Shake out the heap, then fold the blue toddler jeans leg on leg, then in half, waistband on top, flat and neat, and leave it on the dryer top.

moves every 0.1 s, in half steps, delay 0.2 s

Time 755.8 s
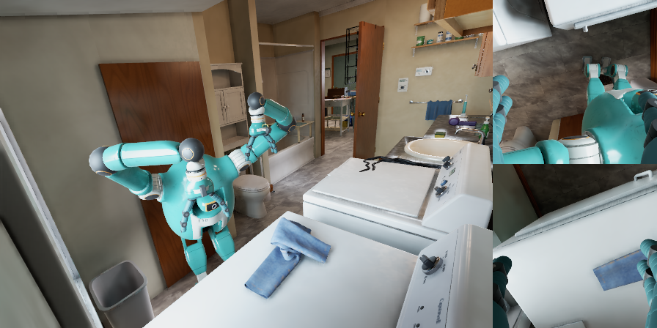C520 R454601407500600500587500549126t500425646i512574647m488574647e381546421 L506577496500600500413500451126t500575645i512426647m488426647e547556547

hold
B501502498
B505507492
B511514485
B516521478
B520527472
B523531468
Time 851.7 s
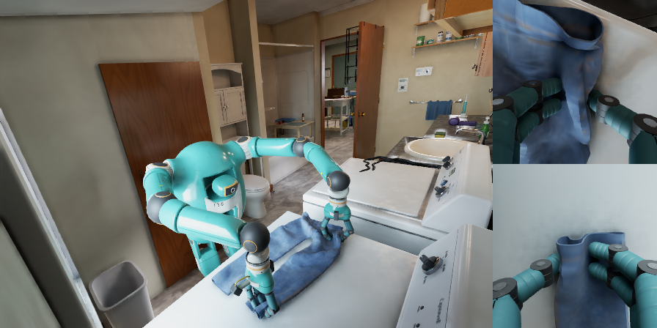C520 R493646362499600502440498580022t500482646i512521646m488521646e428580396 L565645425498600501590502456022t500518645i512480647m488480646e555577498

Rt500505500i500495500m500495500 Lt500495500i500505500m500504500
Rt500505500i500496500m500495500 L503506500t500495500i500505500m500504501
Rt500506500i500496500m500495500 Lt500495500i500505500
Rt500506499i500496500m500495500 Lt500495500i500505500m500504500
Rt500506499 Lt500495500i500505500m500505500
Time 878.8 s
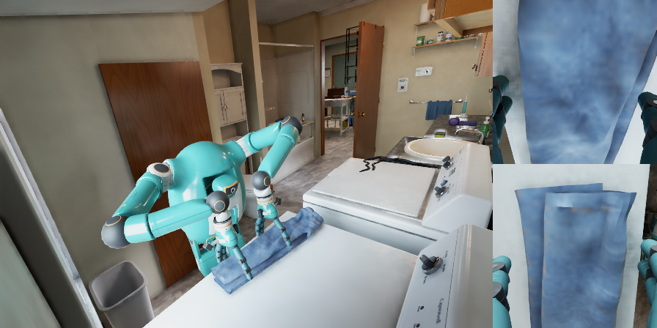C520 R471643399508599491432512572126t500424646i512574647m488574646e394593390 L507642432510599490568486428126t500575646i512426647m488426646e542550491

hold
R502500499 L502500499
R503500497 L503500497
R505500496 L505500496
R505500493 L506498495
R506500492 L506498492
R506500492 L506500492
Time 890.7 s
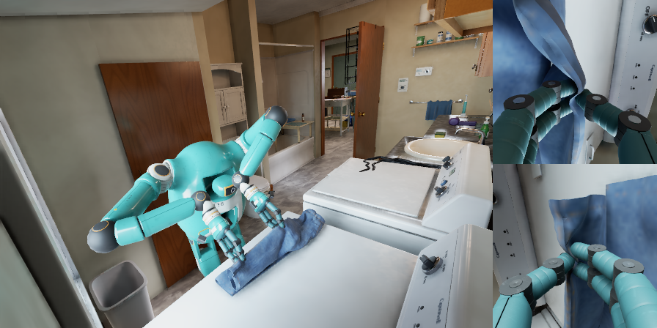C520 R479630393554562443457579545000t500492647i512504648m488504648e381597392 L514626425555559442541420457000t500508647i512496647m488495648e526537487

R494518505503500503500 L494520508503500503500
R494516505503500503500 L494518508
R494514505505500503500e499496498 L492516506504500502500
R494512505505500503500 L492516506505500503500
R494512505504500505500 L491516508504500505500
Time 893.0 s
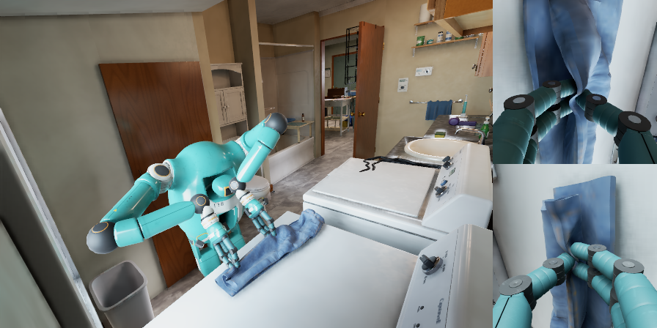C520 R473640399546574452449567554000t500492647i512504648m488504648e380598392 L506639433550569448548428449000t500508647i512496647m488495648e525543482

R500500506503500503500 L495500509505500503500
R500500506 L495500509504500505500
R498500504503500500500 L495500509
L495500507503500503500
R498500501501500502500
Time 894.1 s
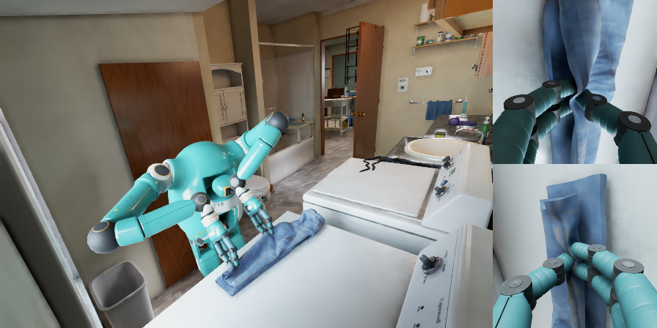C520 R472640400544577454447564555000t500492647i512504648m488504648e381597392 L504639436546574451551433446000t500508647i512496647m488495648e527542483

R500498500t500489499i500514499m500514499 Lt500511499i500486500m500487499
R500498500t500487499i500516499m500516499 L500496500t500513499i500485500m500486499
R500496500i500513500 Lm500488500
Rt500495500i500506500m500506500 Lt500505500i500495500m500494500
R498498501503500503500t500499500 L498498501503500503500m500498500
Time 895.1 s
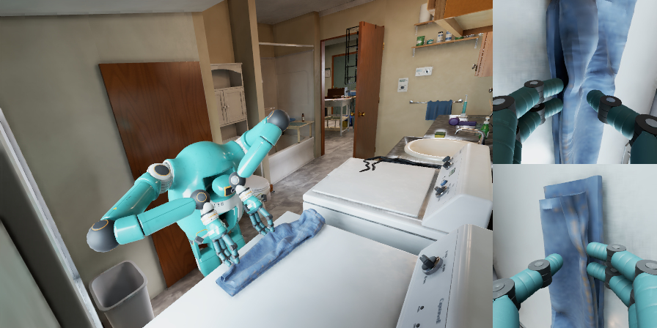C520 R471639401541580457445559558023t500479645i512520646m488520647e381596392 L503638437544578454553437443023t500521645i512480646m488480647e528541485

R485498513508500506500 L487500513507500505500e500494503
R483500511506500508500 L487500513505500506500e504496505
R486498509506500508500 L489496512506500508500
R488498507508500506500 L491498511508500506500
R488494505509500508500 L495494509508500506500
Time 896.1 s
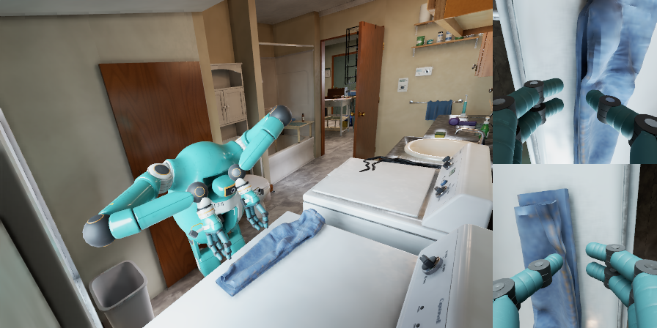C520 R464636406528592471437540566023t500479645i512519646m488519646e380590391 L498635443532589467561454436022t500520645i512480646m488481647e531537490

R487466497512500511500 L502464509511500509500
R489466496511500509500 L502464509511500509500
R494480500508500506500 L501478507
R497492500
hold
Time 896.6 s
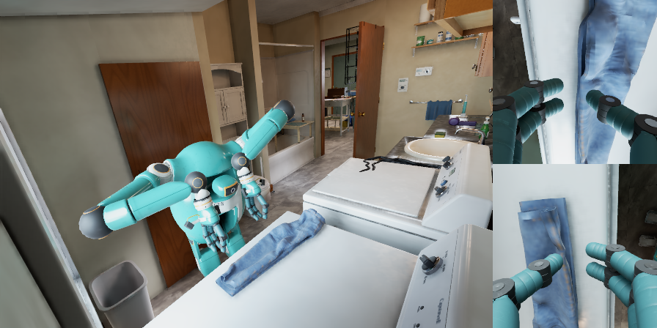C520 R461627406520596480434528569023t500479645i512519646m488519646e380583391 L498626446524594475565465432022t500520645i512480646m488481647e536533498

hold
R502502493501500502500t500496500i500505500m500505500 L504498502501500502500t500505500i500496500m500495500
R504502486503500503500t500487500i500514500m500514500 L508494506t500513500i500487500m500487500
R506502479505500506500t500482500i500518500m500518500 L513490510501500502500t500521500i500479500m500479500
R507504474506500508500t500486500 L517486514503500503500t500526500i500474500m500474500
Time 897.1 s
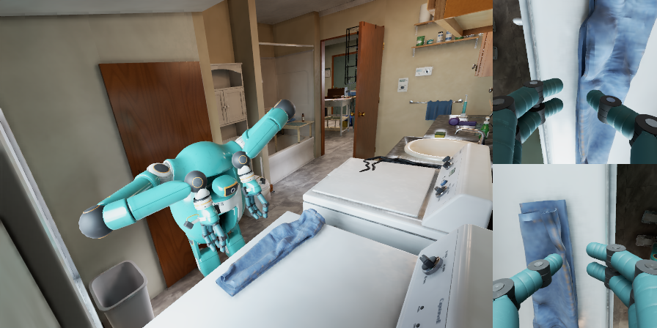C520 R460627405518597481433526570026t500478645i512521646m488521647e381583391 L498625447523594476565466432026t500522645i512479646m488479647e537533499

R507506471508498506500 L520484517503500503500t500527500i500472500m500472500
R507506474508498506500 L522482520504498505500t500521500i500477500m500476500e517490536
R506508476506500508500 L528478524505498503500t500515500
R506508476508500509500 L530476527505500503500
R506508479509500508500 L536474530507500505500
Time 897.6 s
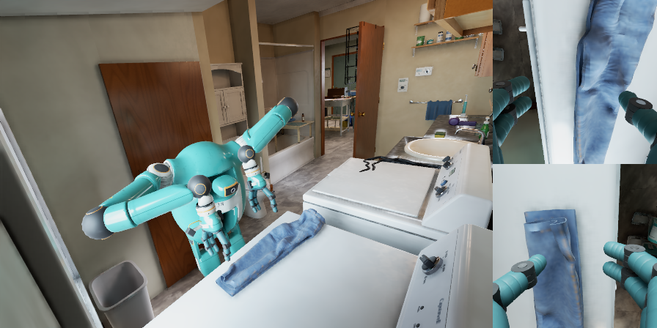C520 R462629398512599488431517571058t500462645i512537646m488537646e383584390 L504621451521595478566470431096t500557646i512444647m488444647e542531507

R504510483508500506500 L538472533505500506500
R503512487506498508500 L537476532505500506500i500499500
R504512492506498508500 L537478532507498505500
R503512495506500508500 L538480533507498505500
R500514497505500506500 L538482533507500505500
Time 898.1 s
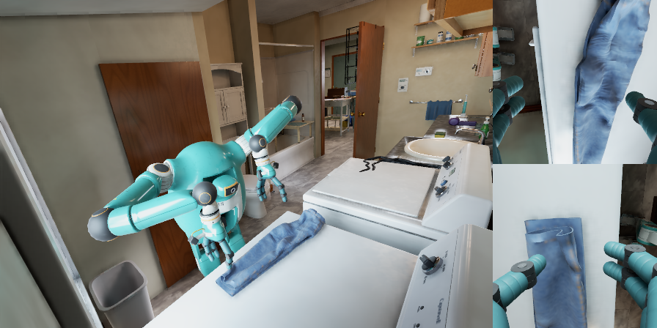C520 R463631394504600496430506571058t500462645i512537646m488537646e387585390 L513614460516597483567477430105t500562646i512440647m488439647e549531522

R499520498504500505500 L540486535507500505500
R499526498503500503500 L541488533507498505500
R502526499503500503500 L540492532507498505500e511510548
R502524499504500505500 L541494533507498505500e510510549
R502522499505500503500 L541496533504500505500e510514552
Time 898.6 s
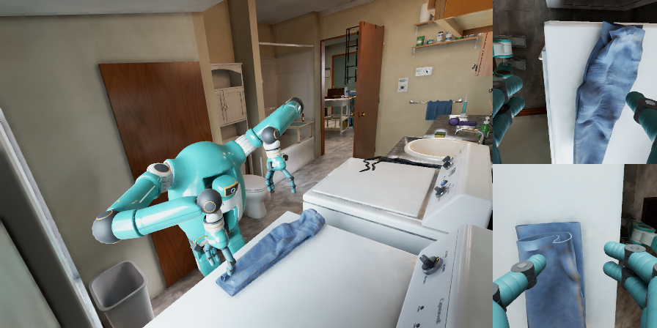C520 R463637393500600500430500571058t500462645i512537646m488537646e389588390 L524610469511599489569484429106t500562646i512439647m488439647e555535537

R500520500505500503500 L541500533503500503500
R499508498 L540496535503498503500
R497506500501500502500 L540500535504498502500
R497502503501500502500 L541498533504498502500
R495500504 L543498532
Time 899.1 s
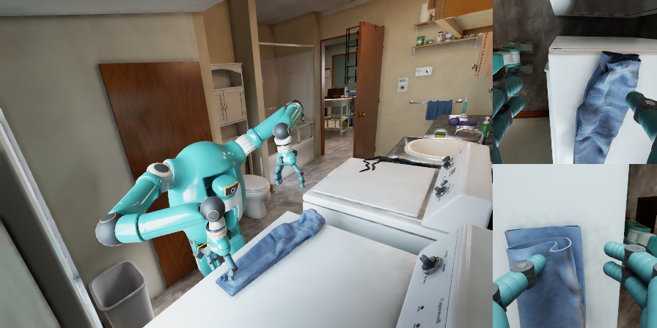C520 R463641393497600504430495571058t500462645i512537646m488537646e391590390 L535609478508599492570489430106t500562646i512439647m488439647e558539551

R492500506 L542498535503500503500
R489500509501500502500 L542498535503500503500
R488500510 L541500533504498502500
R486500509 L542500535504498502500
R489500509 L542498535
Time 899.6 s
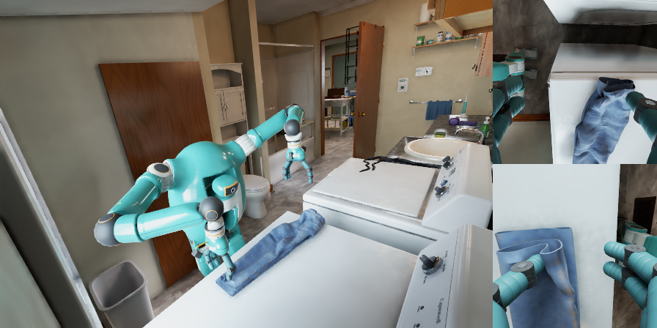C520 R461641395496600505430494571058t500462645i512537646m488537646e389590390 L547608488505600494571492430106t500562646i512439647m488439647e558545563

R489500509501500502500 L542498535503500503500
R491500508 L544500534503498503500
R491500508 L544500534504498502500
R491500508 L541500533
R491502508 L538500530504500502500
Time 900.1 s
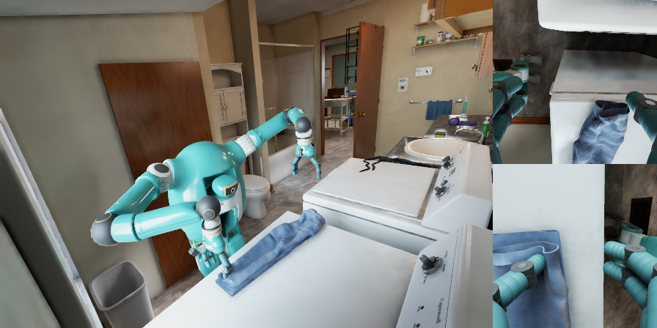C520 R458641397495600505430493571059t500462645i512537646m488537646e387590390 L559608497503600497572496431106t500562646i512439647m488439647e557550573

R491502508501500502500 L533500527
R490502506 L531500524501498502500
R490502506 L525500521501498502500
R491502508 L521500516
R492502506501500502500 L516500513
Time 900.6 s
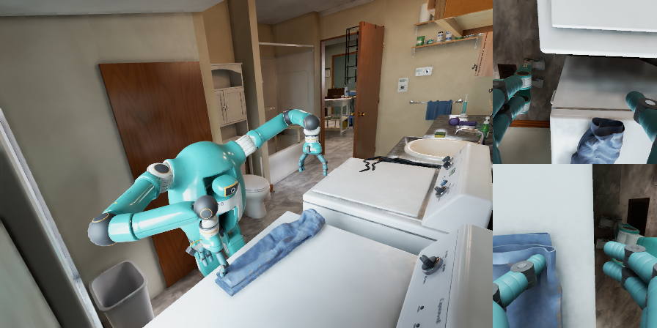C520 R455642399494600506430492571059t500461645i512537646m488537646e385590390 L568608505501600499573499431106t500562646i512439647m488439647e556553579

R495502504 L512498508
L507498505501500502500
L501500502
hold
hold
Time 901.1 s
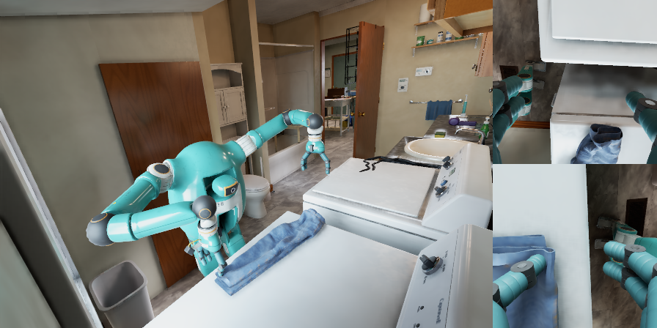C520 R454642400494600506430491571059t500461645i512537646m488537646e384590391 L572608507500600500573500431106t500562646i512439647m488439647e555554581

hold
R500504500
R500508500
R498510501
R498510501
R500508500
R500504500
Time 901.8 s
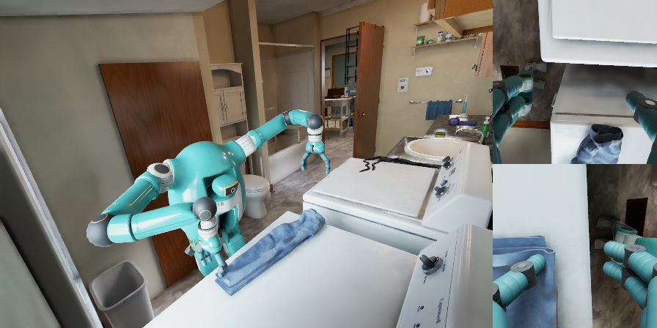C520 R454643400494600506430491571059t500461645i512537646m488537646e383590391 L571608507500600500573500431106t500562646i512439647m488439647e555554581

hold
R500502500
hold
R500504500
Rt500499500
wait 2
R500496500
R500494500
R500494500
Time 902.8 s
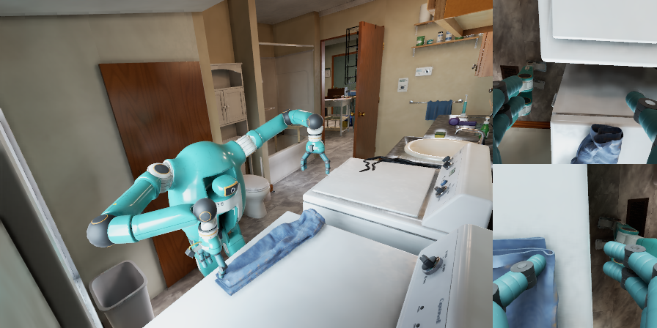C520 R454645401494600506430492571058t500462645i512537646m488537646e383591391 L571608507500600500573500431106t500562646i512439647m488439647e555554581

R500494500
R499496498
R500498497
R500500494
R502500493
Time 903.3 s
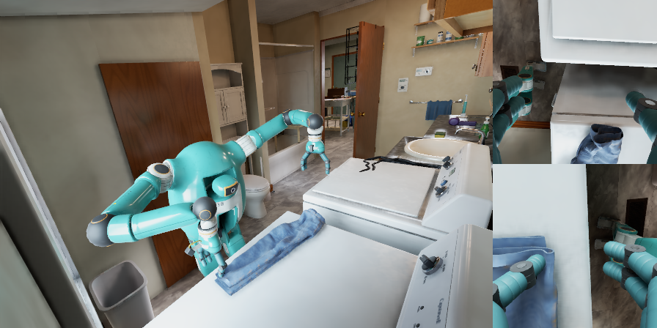C520 R454643400494600506430491571059t500461645i512537646m488537646e383590391 L571608507500600500573500431106t500562646i512439647m488439647e555554581

R504500492
R504500492
R502500490
R502500490
R502500493
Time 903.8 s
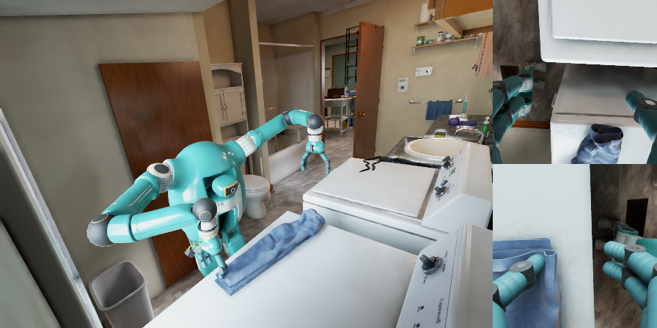C520 R454643399494600506430491571059t500461645i512537646m488537646e384590391 L571608507500600500573500431106t500562646i512439647m488439647e555554581

R502500496
R500498497
R500494497
R500486500499502498500
R500480500
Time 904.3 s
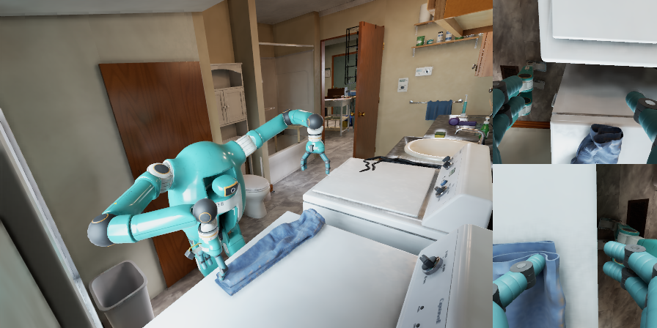C520 R455643397494600506430491571059t500461645i512537646m488537646e384590391 L571608507500600500573500431106t500562646i512439647m488439647e555554581

R500476500
R500472500
R500470500499500498500
R500470500
R500482500
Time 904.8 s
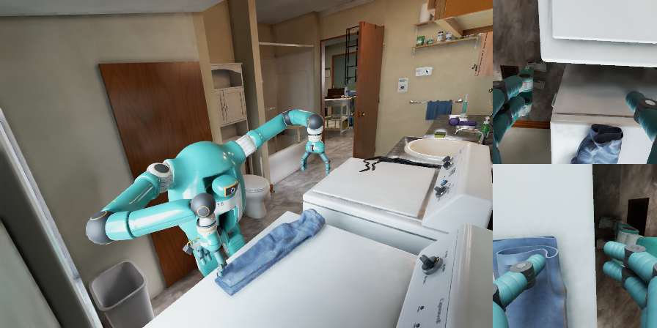C520 R455637397494600506431492571059t500461645i512537646m488537646e384588390 L571608507500600500573500431106t500562646i512439647m488439647e555554581

hold
hold
hold
R505494503500502500500
R511488507499506498500
